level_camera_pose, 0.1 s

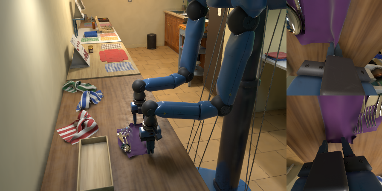R -33 716 1176, 0 100 0, -98 0 -20, 46. L 20 717 923, 0 100 0, 98 0 20, 6. Base. Camera 1540, -1 42 91, 100 2 0
R492679544500600500402500480046 L505679481500600500598500520006 B500500500

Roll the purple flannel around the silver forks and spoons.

R492679544500600500402500480053 L505679480500600500598500520044
